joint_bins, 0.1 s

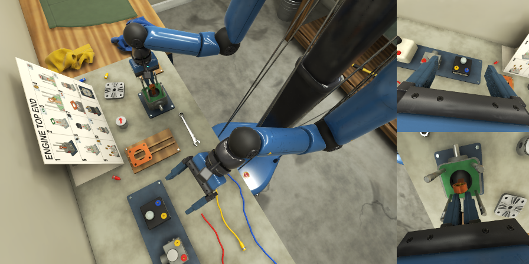R joints 18 7 103 3 -110 73, 451 -326 118, 0 5 -100, 100 -1 0, 11. L joints -15 -6 125 -16 -67 -162, 544 151 250, 81 5 -59, 7 -100 0, 94. Torso joints 824. Base. Camera 560 235 853, -22 -33 -92, -87 48 3

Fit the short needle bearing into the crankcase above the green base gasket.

127 128 129 128 128 129 29 128 128 128 128 128 128 255 128 128 128 128
